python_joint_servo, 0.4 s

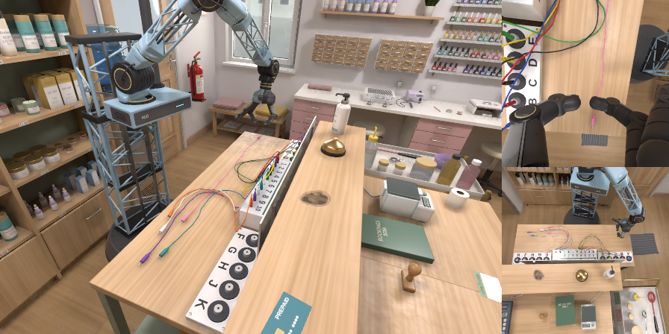R joints -13 44 45 110 -49 58 -110, 498 392 150, 5 -22 -97, -96 -27 1, 14, tips 0 -20 158, 30 125 157, 0 17 160, -30 125 157. Torso joints 593. Camera 1168 -727 682, -46 72 -52, 83 56 4
arm.servo_j([-0.224, 0.765, 0.787, 1.917, -0.852, 1.010, -1.914])
arm.gripper.move(0.014)
arm.move_thumb(0.000, -0.020, 0.158)
arm.move_index(0.030, 0.125, 0.157)
arm.move_middle(0.000, 0.017, 0.160)
arm.move_ring(-0.030, 0.125, 0.157)
torso.move(0.593)

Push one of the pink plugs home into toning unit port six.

arm.servo_j([-0.297, 0.863, 0.799, 1.892, -0.825, 0.845, -1.782])
arm.move_thumb(0.000, -0.019, 0.157)
arm.move_middle(0.000, 0.016, 0.160)
